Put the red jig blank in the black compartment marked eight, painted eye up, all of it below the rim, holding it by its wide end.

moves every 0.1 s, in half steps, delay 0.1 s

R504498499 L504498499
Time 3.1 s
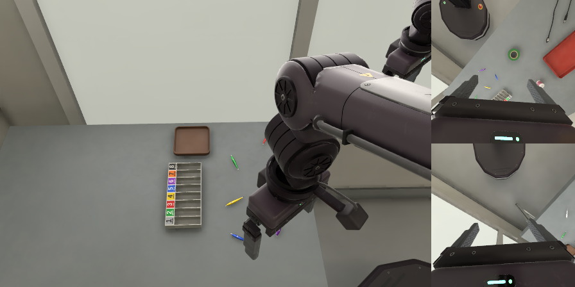C552 R599663412500600500423500436110e682631384 L522644320500600500423500436110e555539263

hold
L500498500502500502500
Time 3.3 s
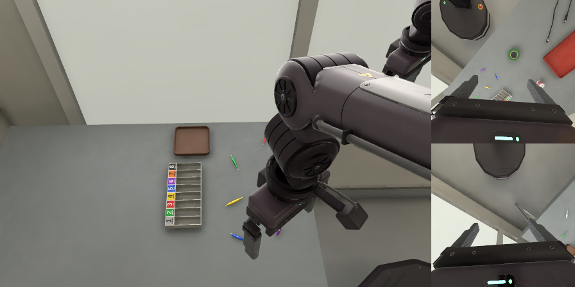C552 R599663412500600500423500436110e682631385 L522644320500600500423500436110e555539263

L493500505505500503500
L486500511505498505500e495524497
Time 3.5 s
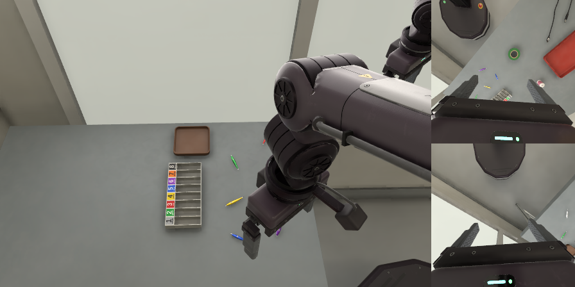C552 R599663412500600500423500436110e682631385 L521644320500600501423500436110e555539263

R502500500 L480502514507498507500e496536491
L473502519510498508500e498540488
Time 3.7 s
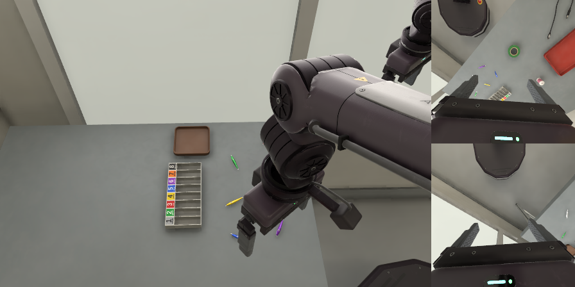C552 R599663412500600500423500436110e682631385 L518645322497600504424500435110e555543262

L468504524512498508500e496546491
L467506529514498510500e497550493
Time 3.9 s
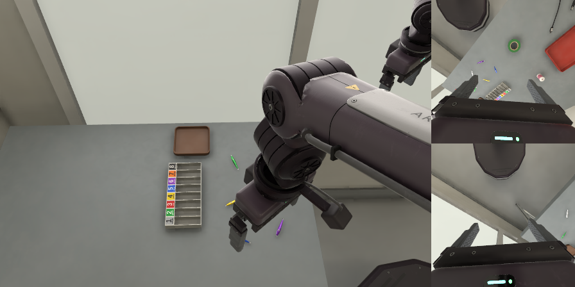C552 R599663412500600500423500436110e682631385 L516645324495600507424501435110e555545261

L461506532514496512500e498560490
L458508534514496512500
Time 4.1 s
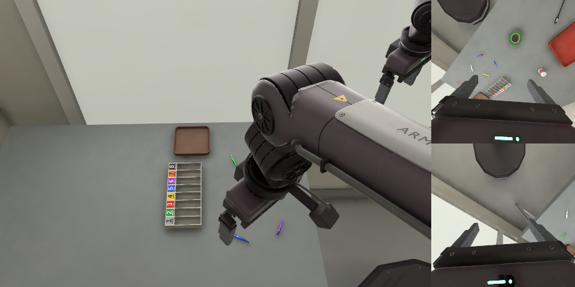C552 R598663412500600500423500436110e682631385 L510646329490598514425502434110e554553260

L458510538514496512500
L459514542514496512500
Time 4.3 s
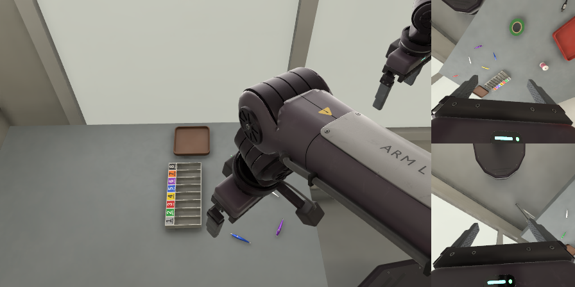C552 R599663412500600500423500436110e682631384 L505648333486597519426502433110e554560260

L458514549514496512500
L462518556514496510500
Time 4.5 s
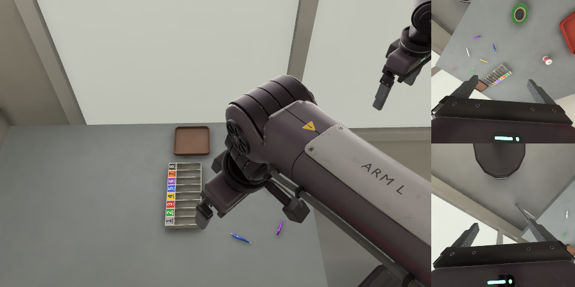C552 R599663412500600500423500436110e682631384 L499650338482595524427503432110e554570262

L467520563514496508500
L474522570512496508500
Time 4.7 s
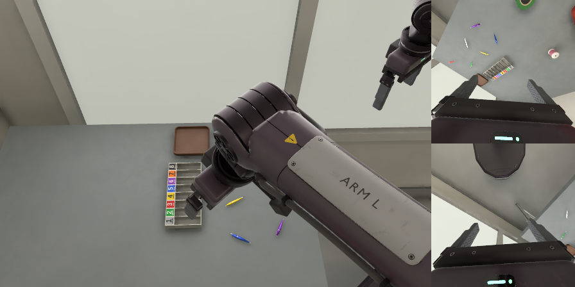C552 R598663412500600500423500436110e682631384 L495652345479593529428505431110e553579266

L482522577509498506500e497578560
L490522587509500504500e500580573
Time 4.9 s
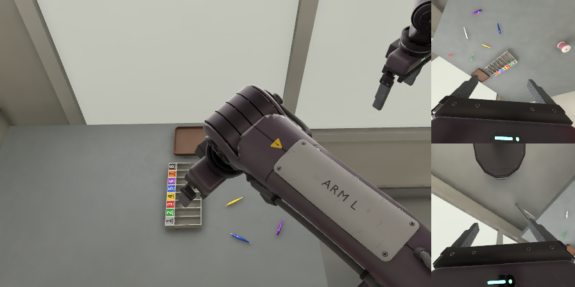C552 R599663412500600500423500436110e682631384 L493655354476592532428506430110e553587272

L502522597507502503500e501572583
L512518606504506501500e501562593
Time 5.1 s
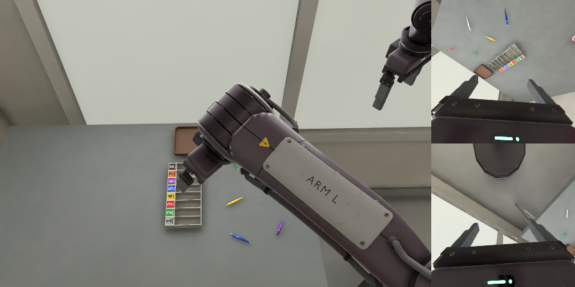C552 R599663412500600500423500436110e682631385 L492658365476591535428507431110e553595281

L523514614502510500500e505552601
L535508622500512500500e508540608
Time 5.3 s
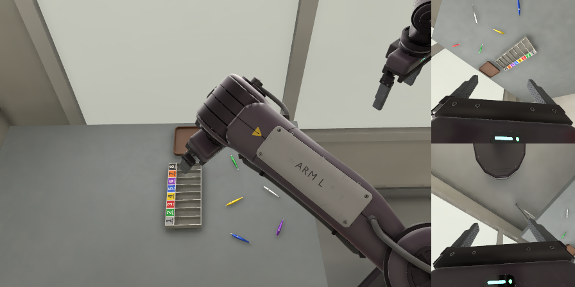C552 R599663412500600500423500436110e682631385 L494660377478591536425508434110e554601292

L544500624498516500500e511530612
L549492621496520503500e513518614
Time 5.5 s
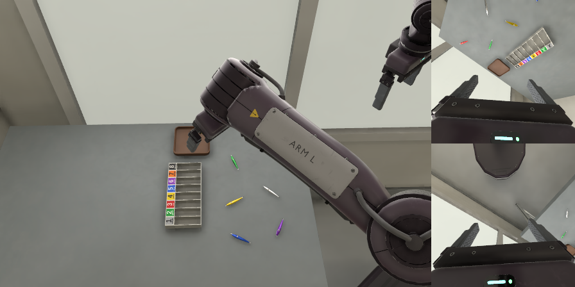C552 R598663413500600500423500436110e682631385 L498661391481591537421508439110e555604304

L550484613491526504500e516504615
L552478602483532507500e518488617
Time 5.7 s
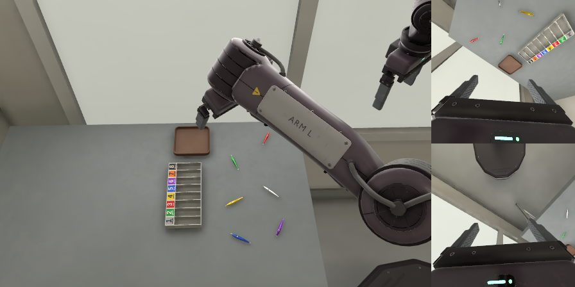C552 R599663413500600500423500436110e682631385 L504659404483592535416505446110e557605316

L556472591479540508500e521478614
L562464582477546508500e525468609
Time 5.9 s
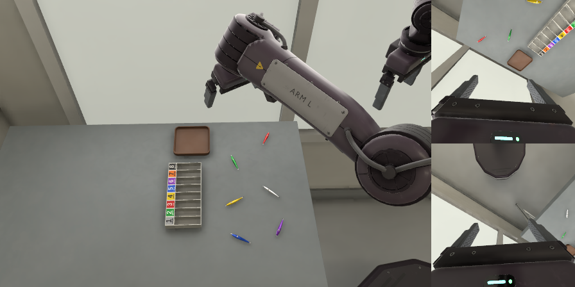C552 R599663413500600500423500436110e682631385 L509657415485594530408499460110e559603329

L569460576477548508500e527460601
L574458568475550509500e530454592
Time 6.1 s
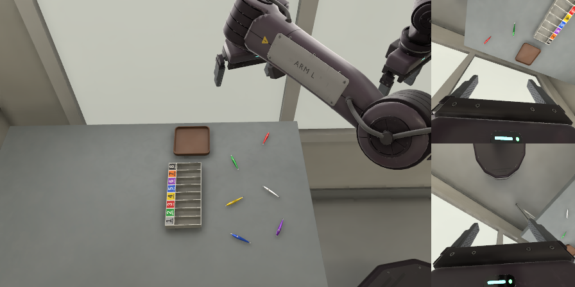C552 R598663413500600500423500436110e682631385 L516653424488596525403493478110e562599340

L572466549475552507500e529454580
L560480527476550504500e526462560
